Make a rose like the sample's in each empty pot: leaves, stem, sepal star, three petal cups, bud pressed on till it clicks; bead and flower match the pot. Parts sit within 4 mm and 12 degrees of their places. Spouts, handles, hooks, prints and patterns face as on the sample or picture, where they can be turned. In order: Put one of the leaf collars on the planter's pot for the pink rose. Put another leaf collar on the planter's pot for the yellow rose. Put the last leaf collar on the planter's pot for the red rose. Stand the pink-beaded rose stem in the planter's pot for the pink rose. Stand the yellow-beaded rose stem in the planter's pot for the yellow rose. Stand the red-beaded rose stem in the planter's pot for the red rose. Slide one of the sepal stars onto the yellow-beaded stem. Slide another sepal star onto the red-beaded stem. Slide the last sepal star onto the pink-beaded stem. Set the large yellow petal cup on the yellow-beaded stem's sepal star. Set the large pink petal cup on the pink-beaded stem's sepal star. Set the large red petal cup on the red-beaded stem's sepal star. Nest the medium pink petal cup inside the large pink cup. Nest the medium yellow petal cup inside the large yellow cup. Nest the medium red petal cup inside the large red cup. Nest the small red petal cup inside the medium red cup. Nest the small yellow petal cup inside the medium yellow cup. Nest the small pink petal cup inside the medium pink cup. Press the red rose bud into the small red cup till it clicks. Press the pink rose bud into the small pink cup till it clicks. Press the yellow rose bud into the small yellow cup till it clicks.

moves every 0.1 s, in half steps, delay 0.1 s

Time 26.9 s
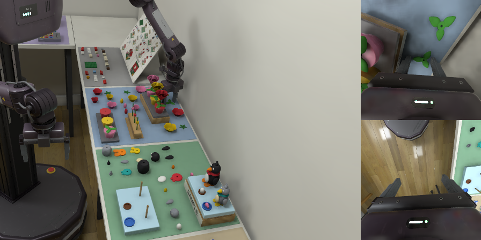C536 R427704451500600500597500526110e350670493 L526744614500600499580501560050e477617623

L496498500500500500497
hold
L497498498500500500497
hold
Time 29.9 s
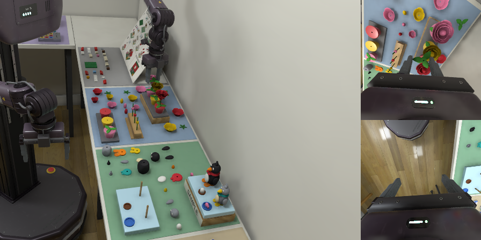C536 R427704451500600500597500526110e350670493 L500701586500600500580500560044e466598642

L437528436
L437530436
L437534436
L438538434e540522438
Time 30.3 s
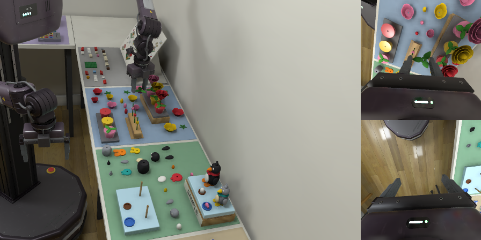C536 R427704451500600500597500526110e350670493 L487707572500600500580500560044e473601634

L436542433500498500500e539530428
L438544434e534536424
L439546440e527538425
R497498501 L446542447
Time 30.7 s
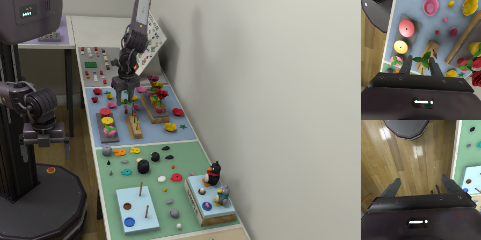C536 R427704451500600500597500526110e350670493 L472718555500600500579500561044e482610615

L454540454
L464534463
L472526473
L480518483
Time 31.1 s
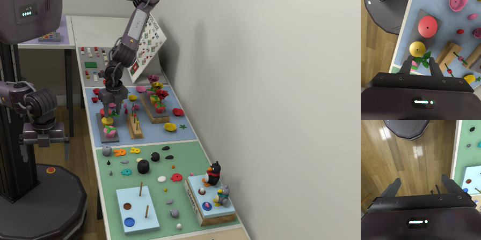C536 R427704451500600500597500526110e349670493 L464726547500600500579500561044e484616606

L488512490
L494506494
hold
hold
